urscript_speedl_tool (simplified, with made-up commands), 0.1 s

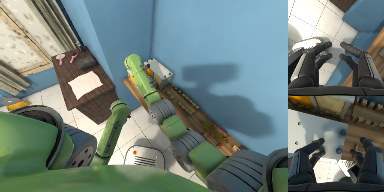R 24 573 497, 34 92 20, 74 -12 -66, 91, tips 18 -37 147, 18 70 147, -18 48 147, -18 -39 145. L -137 669 260, -9 97 24, 43 -18 89, 20, tips 19 18 147, 18 -18 147, -18 -18 147, -18 18 146. Base. Camera 1553, 0 84 55, 100 0 0

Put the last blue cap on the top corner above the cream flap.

right: speedl(in_tool([0.008, 0.001, -0.014, 0.00, 0.00, 0.00]), a=5)
right: rq_move(73)
right: set_thumb([0.000, 0.000, 0.000])
right: set_index([0.000, -0.016, 0.011])
right: set_middle([0.000, -0.023, 0.010])
right: set_ring([0.000, -0.003, 0.011])
left: speedl(in_tool([0.000, 0.000, 0.000, 0.00, 0.00, 0.00]), a=5)
left: rq_move(213)
left: set_thumb([0.000, 0.000, 0.000])
left: set_index([0.000, 0.000, 0.000])
left: set_middle([0.000, 0.000, 0.000])
left: set_ring([0.000, 0.000, 0.000])
set_base([0.000, 0.000, 0.00])
